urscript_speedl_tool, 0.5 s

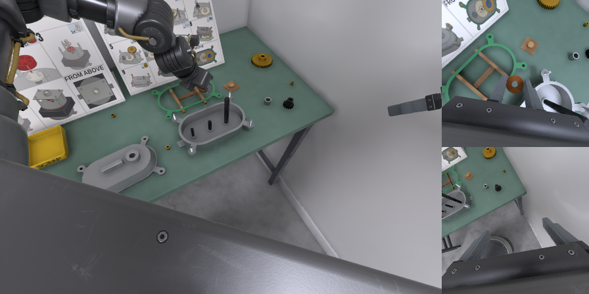R 403 310 277, -12 86 49, 97 0 22, 110. L -60 494 527, 26 87 43, 85 0 -52, 34. Base. Head 16 60. Camera 592, 0 87 50, 100 0 0

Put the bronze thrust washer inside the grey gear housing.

speedl(in_tool([0.000, 0.000, 0.000, 0.00, 0.00, 0.00]), a=5) # right
rq_move(0) # right
speedl(in_tool([-0.153, 0.147, -0.048, 0.00, 0.00, 0.00]), a=5) # left
rq_move(255) # left
set_base([0.000, 0.000, 0.000])
set_head([0.00, 0.00])
